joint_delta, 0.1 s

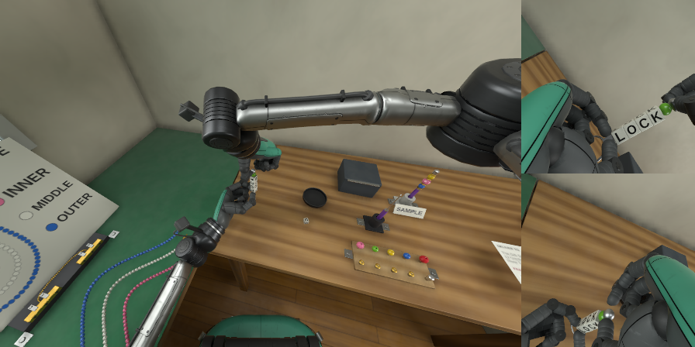R joints 106 16 -94 107 67 -104 123, 453 17 961, -2 6 -100, 82 -57 -5, 7, tips 17 31 106, 18 63 108, 6 43 74, -10 40 66, -21 39 60. L joints -11 8 -14 112 112 -23 -10, 452 12 892, 26 -95 19, -97 -26 1, 0, tips 18 -36 106, 19 -55 108, 7 -44 67, -10 -42 60, -22 -41 54. Torso joints 229. Base. Head 0 38. Camera 148 0 1280, 69 0 -72, 0 -100 0

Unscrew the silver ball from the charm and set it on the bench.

R500500500500500500500497t500501500i501495500m501500500r500500500l500500500 Lt500497498i500502499m500500500r500500500l500500500
